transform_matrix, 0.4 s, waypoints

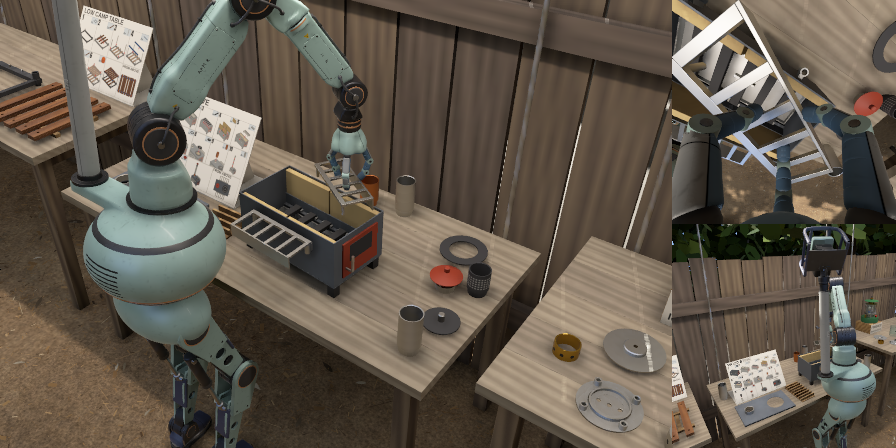R 390 -249 935, 0 -1 -100, -3 -100 1, 53, tips 0 -36 146, 27 16 145, -32 18 146. Base. Camera -877 -1168 1902, 65 49 -58, 61 -80 0
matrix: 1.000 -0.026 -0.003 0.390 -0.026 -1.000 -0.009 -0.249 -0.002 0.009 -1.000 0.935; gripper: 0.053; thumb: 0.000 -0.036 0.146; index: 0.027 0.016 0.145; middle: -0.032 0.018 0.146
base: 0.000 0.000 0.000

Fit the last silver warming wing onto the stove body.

matrix: 0.957 0.289 0.002 0.484 0.289 -0.957 -0.008 -0.188 0.000 0.008 -1.000 0.918; gripper: 0.038; thumb: 0.000 -0.020 0.141; index: 0.014 0.008 0.140; middle: -0.013 0.001 0.138
